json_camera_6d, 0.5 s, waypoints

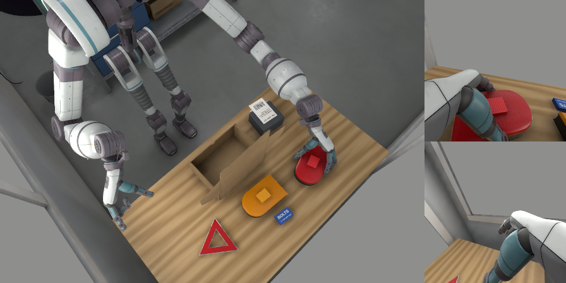R -270 242 1059, 60 66 45, -60 75 -28, 85, tips 21 -14 152, 22 129 153, 8 54 97. L 435 95 1299, -26 83 50, -88 -42 23, 117, tips 22 15 151, 30 -122 154, 6 -122 154. Base. Camera 1287, -5 -39 -92
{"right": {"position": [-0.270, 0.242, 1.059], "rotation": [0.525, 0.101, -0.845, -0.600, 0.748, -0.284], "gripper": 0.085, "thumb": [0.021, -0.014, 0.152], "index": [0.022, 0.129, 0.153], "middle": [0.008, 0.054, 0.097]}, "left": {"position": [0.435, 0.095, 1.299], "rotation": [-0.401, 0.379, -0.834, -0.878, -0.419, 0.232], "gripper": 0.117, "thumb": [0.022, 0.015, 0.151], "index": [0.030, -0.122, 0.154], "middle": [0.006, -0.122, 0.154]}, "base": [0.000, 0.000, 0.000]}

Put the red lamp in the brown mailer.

{"right": {"position": [-0.254, 0.254, 1.064], "rotation": [0.553, 0.081, -0.829, -0.561, 0.772, -0.299], "gripper": 0.064, "thumb": [0.022, -0.001, 0.153], "index": [0.021, 0.108, 0.154], "middle": [0.008, 0.054, 0.093]}, "left": {"position": [0.433, 0.083, 1.286], "rotation": [-0.404, 0.377, -0.834, -0.876, -0.421, 0.234], "gripper": 0.100, "thumb": [0.020, -0.009, 0.157], "index": [0.029, -0.111, 0.156], "middle": [0.006, -0.106, 0.154]}, "base": [0.000, 0.000, 0.000]}
